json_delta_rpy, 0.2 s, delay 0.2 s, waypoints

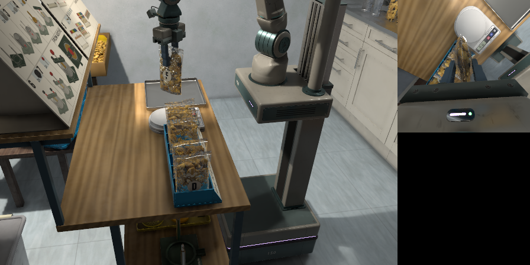R 491 159 299, 0 0 -100, -75 -66 0, 35. Base. Camera 601 1286 747, -16 -82 -55, -98 18 1

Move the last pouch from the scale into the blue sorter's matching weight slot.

{"arm": {"position": {"x": -6.9, "y": 91.0, "z": 3.8}, "rotation": {"roll": -0.1, "pitch": 0.0, "yaw": 17.9}, "grip": 0.30}, "base": {"forward": -0.2, "left": 0.0, "turn_left": 0.0}}
